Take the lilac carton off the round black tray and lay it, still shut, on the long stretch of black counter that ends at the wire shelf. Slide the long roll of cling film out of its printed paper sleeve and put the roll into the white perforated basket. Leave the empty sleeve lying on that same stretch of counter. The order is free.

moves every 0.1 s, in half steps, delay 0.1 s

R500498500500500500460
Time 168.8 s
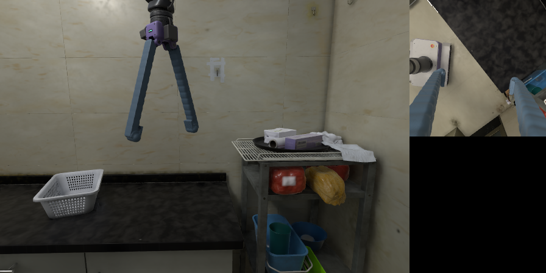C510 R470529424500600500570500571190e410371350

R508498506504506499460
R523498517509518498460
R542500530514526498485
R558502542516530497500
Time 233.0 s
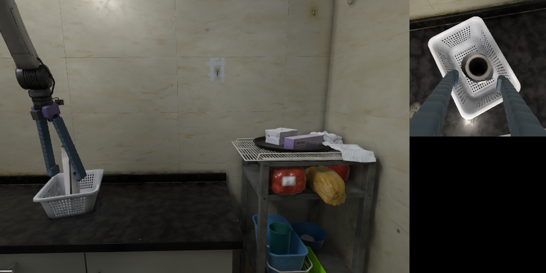C510 R350580490501596528596507474116e358392394

R505452503520492504500
R506450510521486503500
R507448515524482497500
R507448518527478495500
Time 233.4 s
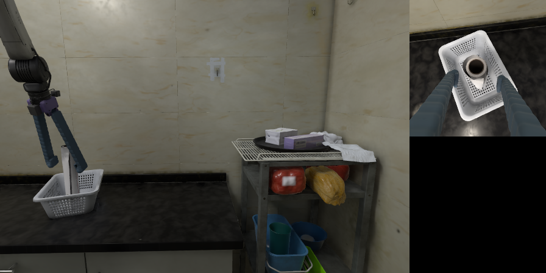C510 R351571491496591541598512483116e361386387

R504446520529476491500
R504446523531474489500
R503448524531474487500
R497450524531476481500
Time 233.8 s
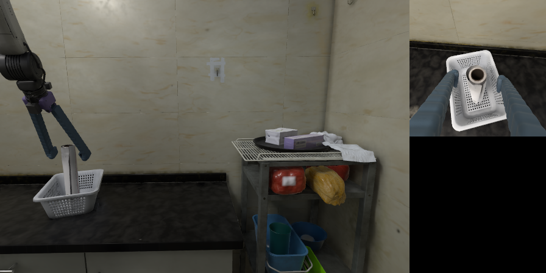C510 R351560496493580559600506504116e364381380

R493454522531476475500
R489460518529476469500
R488468513527478464500
R481474509526478456500
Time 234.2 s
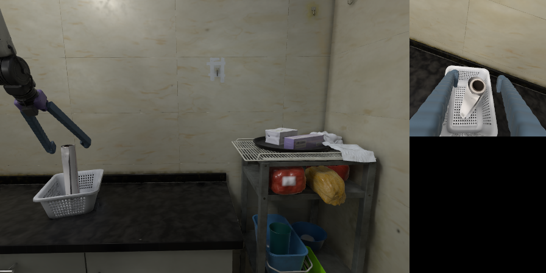C510 R350551500495567574596484521116e361380379

R473484502523476451500
R471494494519476446500
R467500486514478440500
R464508481512478434500
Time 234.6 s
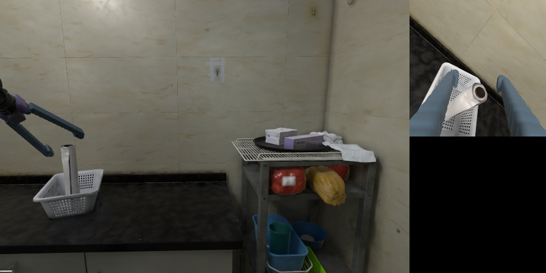C510 R344548500504555583578446532116e350385383

R465516472508478430500
R471524467505480427500
R476528463502480424500
R481532460498480422500
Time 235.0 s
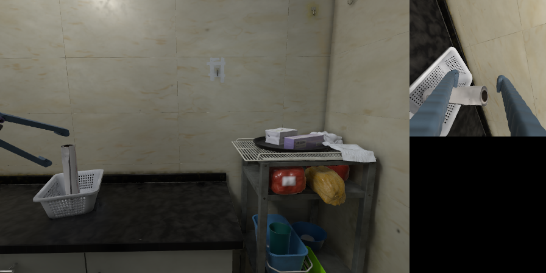C510 R336553494517545588533414538116e328395389

R493536458496480419500
R501540459494480417500
R514544467493482416500
R525546473492484417500
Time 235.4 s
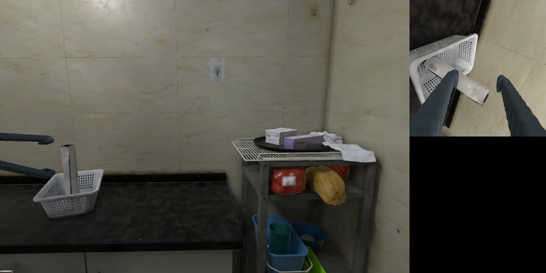C510 R335561485527535590472414542116e305413394

R531546481490484419500
R536544490491486420500
R537542503494488426500
R536542514495490433500
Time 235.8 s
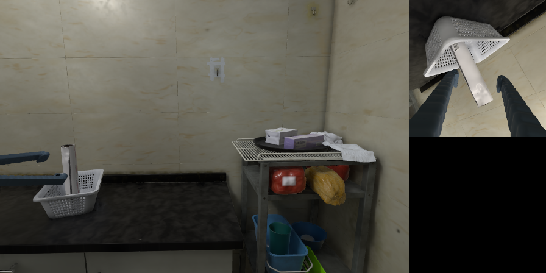C510 R343573483535520592420455540116e290447407

R535538522497492442500
R533534529499494450500
R525530534503494460500
R522524537505494469500
